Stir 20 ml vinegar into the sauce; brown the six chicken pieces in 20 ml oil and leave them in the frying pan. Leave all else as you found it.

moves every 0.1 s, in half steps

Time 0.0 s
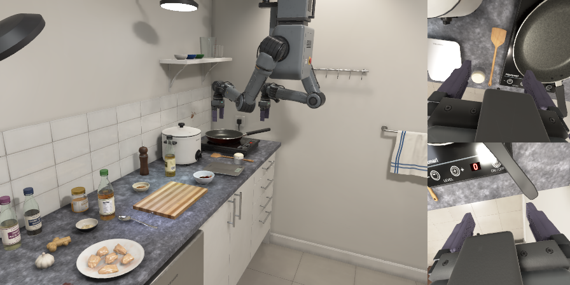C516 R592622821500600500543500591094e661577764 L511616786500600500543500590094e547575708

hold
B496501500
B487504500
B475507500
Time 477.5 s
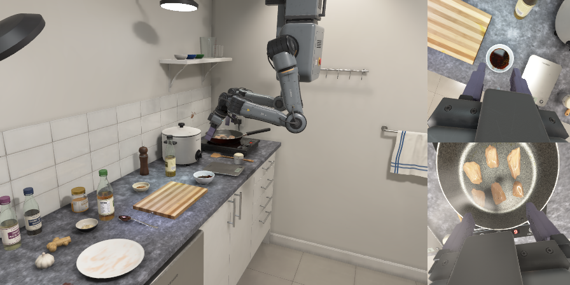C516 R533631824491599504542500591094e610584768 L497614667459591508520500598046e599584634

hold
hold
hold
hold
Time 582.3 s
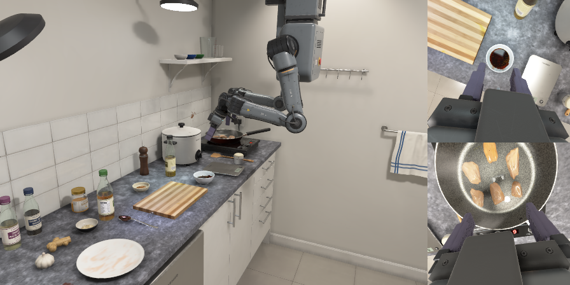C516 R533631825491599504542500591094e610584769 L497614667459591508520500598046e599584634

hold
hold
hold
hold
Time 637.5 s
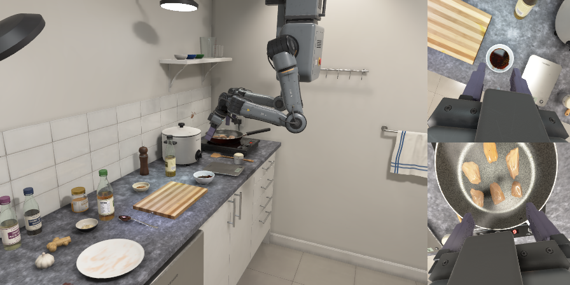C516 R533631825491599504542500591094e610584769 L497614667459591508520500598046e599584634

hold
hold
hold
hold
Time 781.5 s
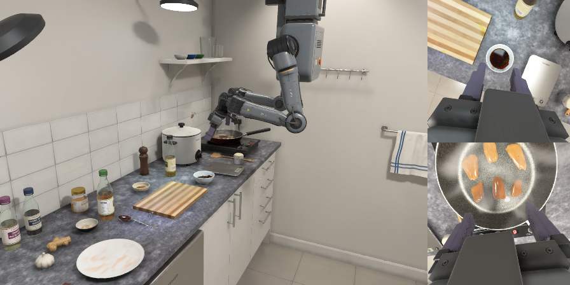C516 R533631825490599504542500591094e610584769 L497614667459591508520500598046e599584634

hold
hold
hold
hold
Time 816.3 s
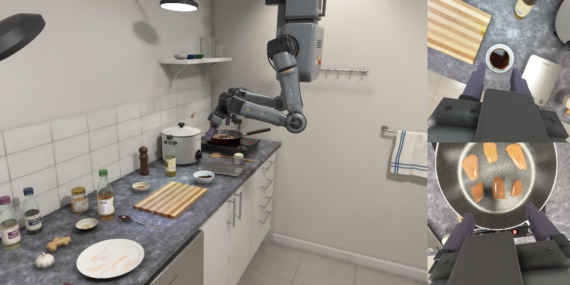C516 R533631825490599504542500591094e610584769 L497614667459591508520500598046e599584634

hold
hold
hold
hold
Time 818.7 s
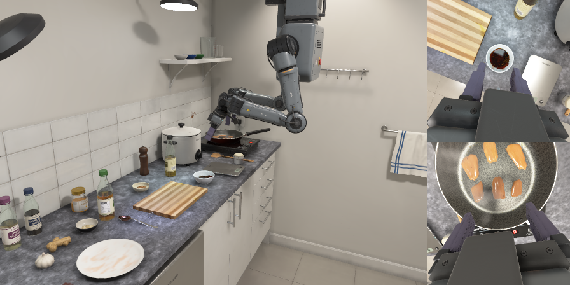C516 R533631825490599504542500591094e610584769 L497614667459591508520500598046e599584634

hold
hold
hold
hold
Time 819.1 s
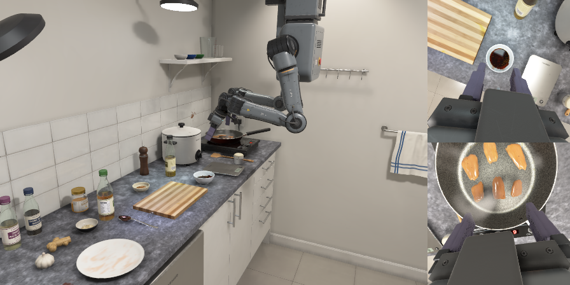C516 R533631825490599504542500591094e610584769 L497614667459591508520500598046e599584634

hold
hold
hold
hold
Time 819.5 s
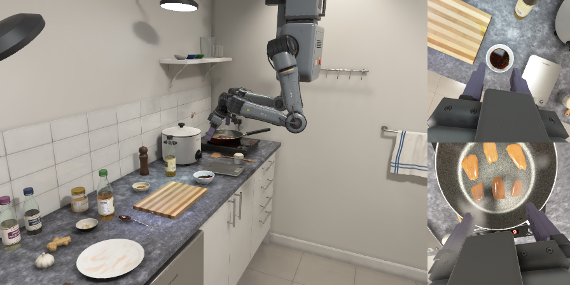C516 R533631825490599504542500591094e610584769 L497614667459591508520500598046e599584634

hold
hold
hold
hold
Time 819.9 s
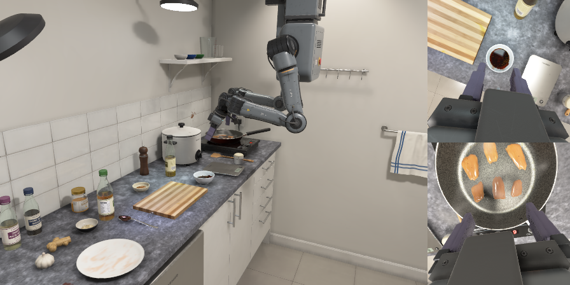C516 R533631825490599504542500591094e610584769 L497614667459591508520500598046e599584634

hold
hold
hold
hold
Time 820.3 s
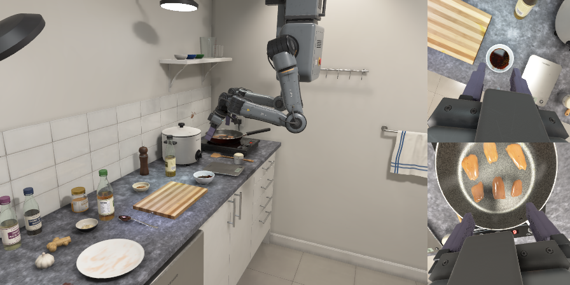C516 R533631825490599504542500591094e610584769 L497614667459591508520500598046e599584634

hold
hold
hold
hold
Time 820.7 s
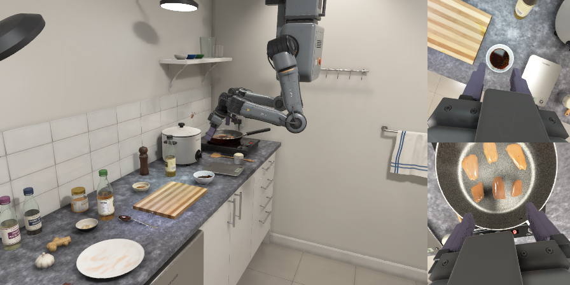C516 R533631825490599504542500591094e610584769 L497614667459591508520500598046e599584634

hold
hold
hold
hold
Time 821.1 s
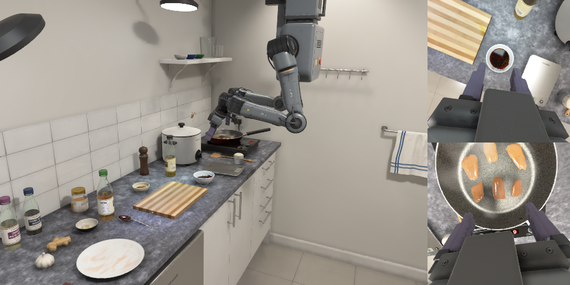C516 R533631825490599504542500591094e610584769 L497614667459591508520500598046e599584634

hold
hold
hold
hold
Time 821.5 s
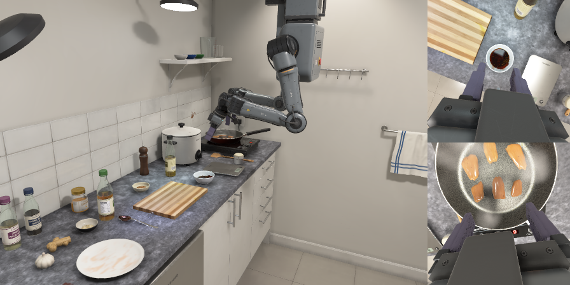C516 R533631825490599504542500591094e610584769 L497614667459591508520500598046e599584634

hold
hold
hold
hold
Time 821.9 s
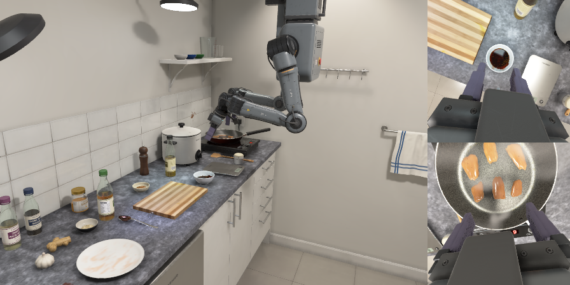C516 R533631825490599504542500591094e610584769 L497614667459591508520500598046e599584634

hold
hold
hold
hold
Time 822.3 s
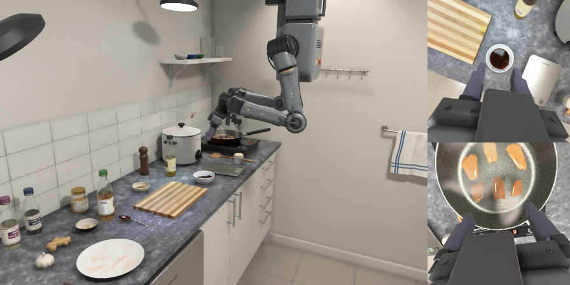C516 R533631825490599504542500591094e610584769 L497614667459591508520500598046e599584634

hold
hold
hold
hold
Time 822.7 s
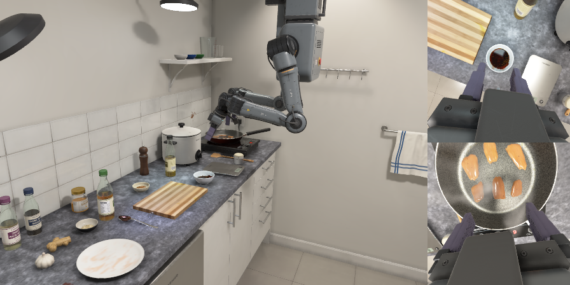C516 R533631825490599504542500591094e610584769 L497614667459591508520500598046e599584634

hold
hold
hold
hold
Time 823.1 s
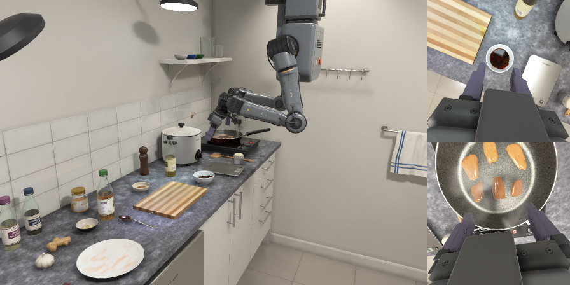C516 R533631825490599504542500591094e610584769 L497614667459591508520500598046e599584634

hold
hold
hold
hold
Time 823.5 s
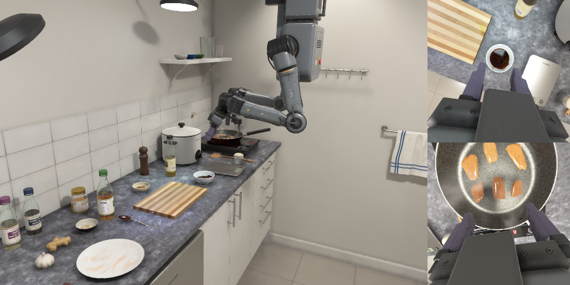C516 R533631825490599504542500591094e610584769 L497614667459591508520500598046e599584634

hold
hold
hold
hold
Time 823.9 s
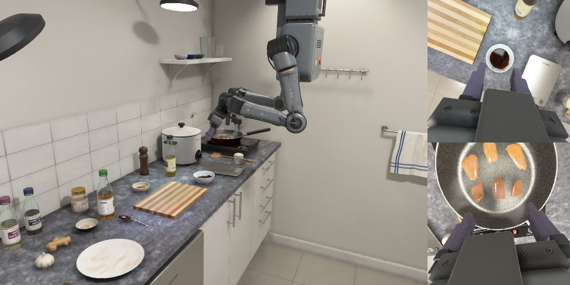C516 R533631825490599504542500591094e610584769 L497614667459591508520500598046e599584634

hold
hold
hold
hold
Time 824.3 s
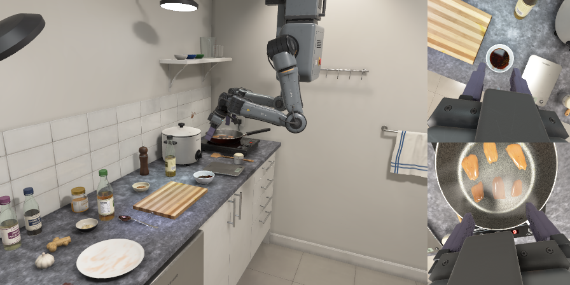C516 R533631825490599504542500591094e610584769 L497614667459591508520500598046e599584634

hold
hold
hold
hold
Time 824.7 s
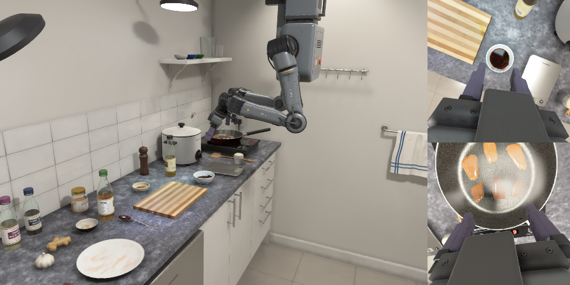C516 R533631825490599504542500591094e610584769 L497614667459591508520500598046e599584634

hold
hold
hold
hold
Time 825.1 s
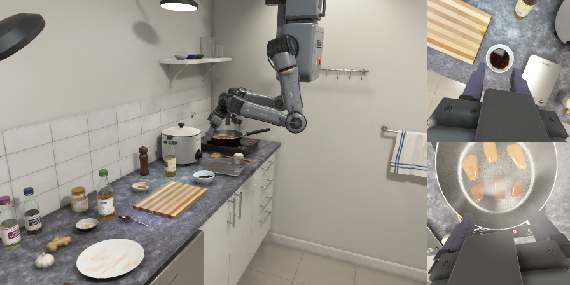C516 R533631825490599504542500591094e610584769 L497614667459591508520500598046e599584634

hold
hold
hold
hold
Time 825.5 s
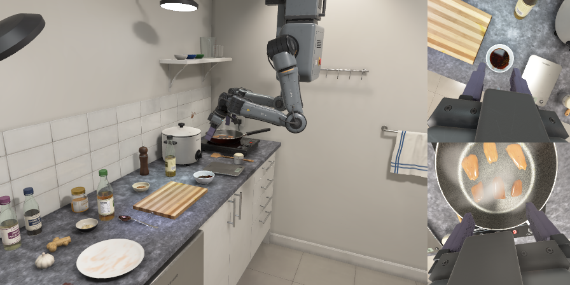C516 R533631825490599504542500591094e610584769 L497614667459591508520500598046e599584634

hold
hold
hold
hold
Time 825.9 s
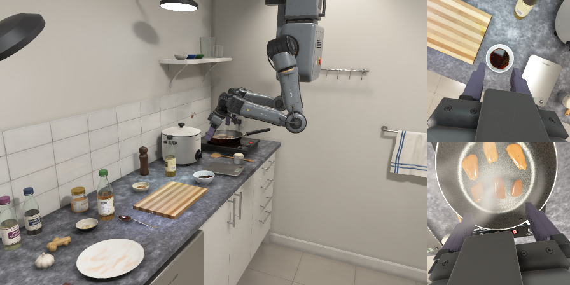C516 R533631825490599504542500591094e610584769 L497614667459591508520500598046e599584634

hold
hold
hold
hold
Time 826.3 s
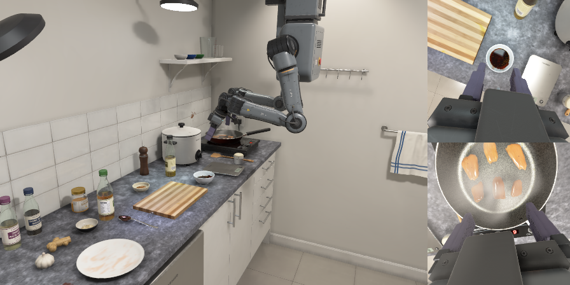C516 R533631825490599504542500591094e610584769 L497614667459591508520500598046e599584634

hold
hold
hold
hold
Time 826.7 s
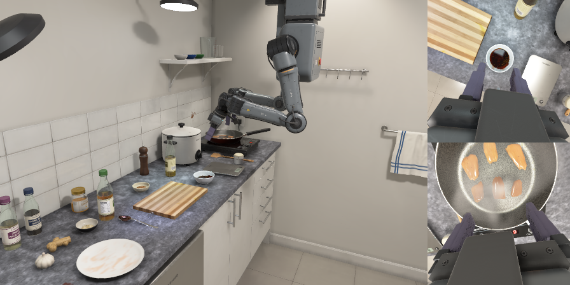C516 R533631825490599504542500591094e610584769 L497614667459591508520500598046e599584634

hold
hold
hold
hold
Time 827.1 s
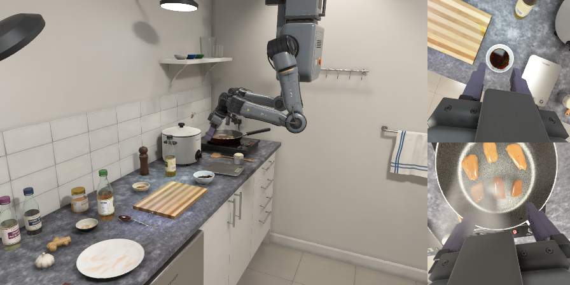C516 R533631825490599504542500591094e610584769 L497614667459591508520500598046e599584634

hold
hold
hold
hold
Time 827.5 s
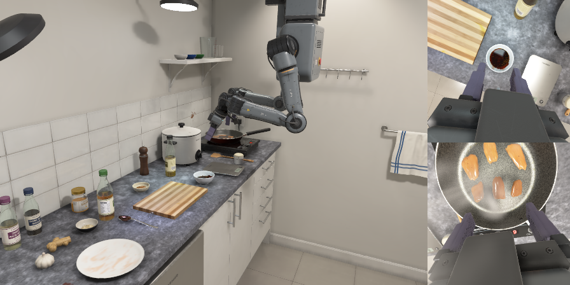C516 R533631825490599504542500591094e610584769 L497614667459591508520500598046e599584634

hold
hold
hold
hold
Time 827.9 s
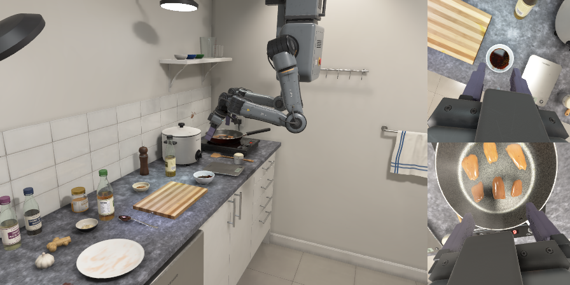C516 R533631825490599504542500591094e610584769 L497614667459591508520500598046e599584634

hold
hold
hold
hold
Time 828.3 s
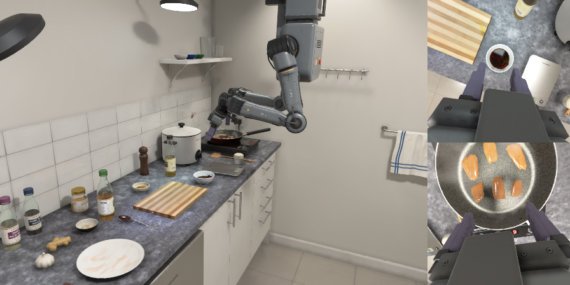C516 R533631825490599504542500591094e610584769 L497614667459591508520500598046e599584634

hold
hold
hold
hold
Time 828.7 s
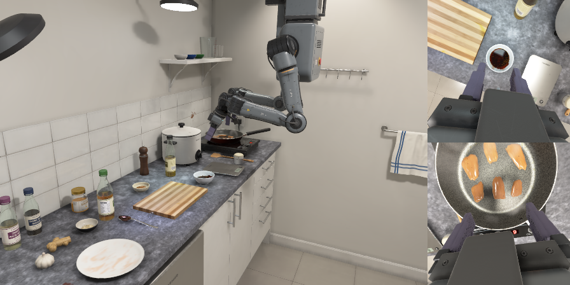C516 R533631825490599504542500591094e610584769 L497614667459591508520500598046e599584634

hold
hold
hold
hold
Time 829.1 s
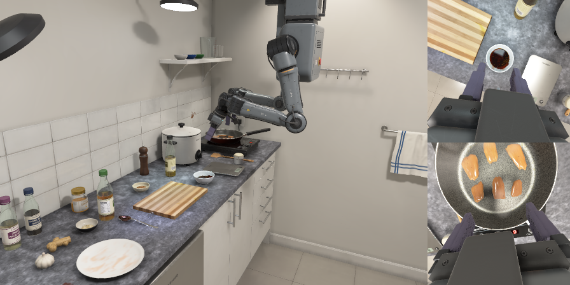C516 R533631825490599504542500591094e610584769 L497614667459591508520500598046e599584634

hold
hold
hold
hold
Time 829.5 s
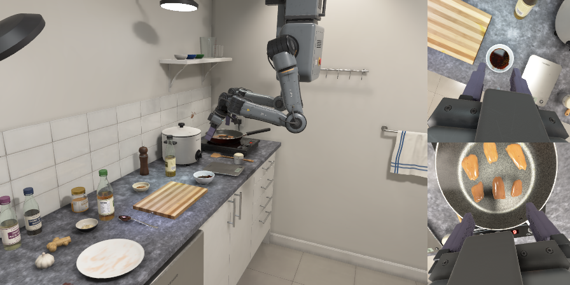C516 R533631825490599504542500591094e610584769 L497614667459591508520500598046e599584634

hold
hold
hold
hold
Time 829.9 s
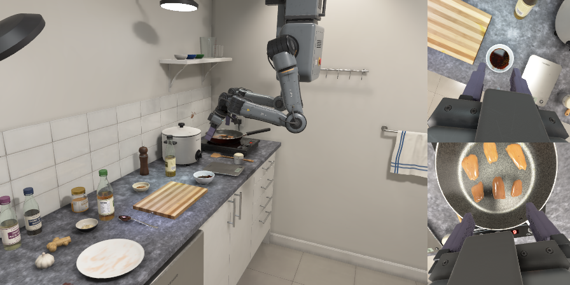C516 R533631825490599504542500591094e610584769 L497614667459591508520500598046e599584634

hold
hold
hold
hold
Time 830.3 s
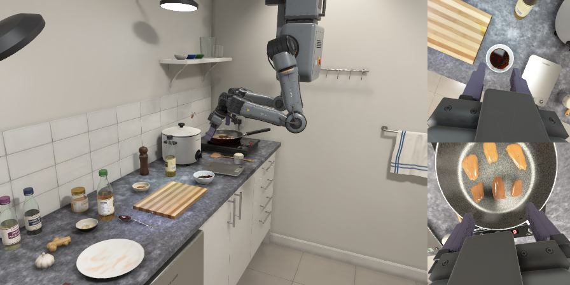C516 R533631825490599504542500591094e610584769 L497614667459591508520500598046e599584634

hold
hold
hold
hold
